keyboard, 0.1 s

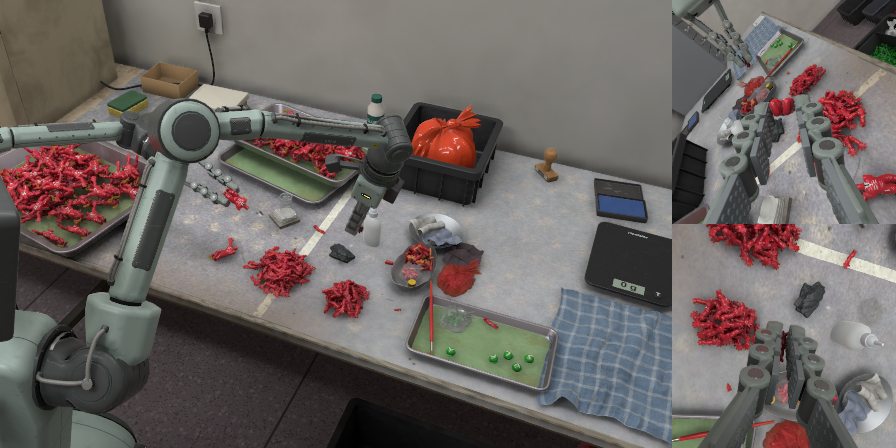R 48 822 994, -22 94 26, 40 -15 90, 5. L -207 815 1078, 83 27 -48, -55 49 -67, 20. Camera 979, 1 64 77, 100 -1 0

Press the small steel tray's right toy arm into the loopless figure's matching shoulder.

R> a12 r2 w6 q4 j1 x5 L> x20
